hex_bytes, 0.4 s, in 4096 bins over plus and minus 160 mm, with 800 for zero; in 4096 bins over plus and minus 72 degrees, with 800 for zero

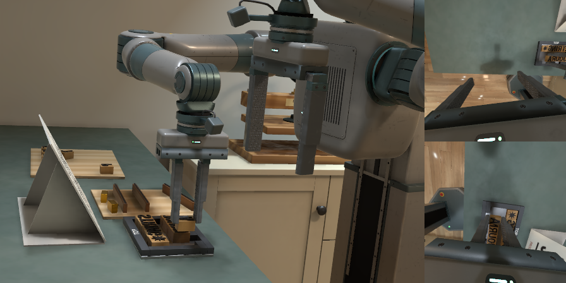R -15 399 1217, 0 100 0, -95 0 -30, 33. L 115 206 954, 0 100 0, -47 0 88, 128. Base. Camera 467, 2 20 98, 100 -9 0

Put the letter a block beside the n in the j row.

7F68048D88017FF7F1C9B800800800800800800000800800800
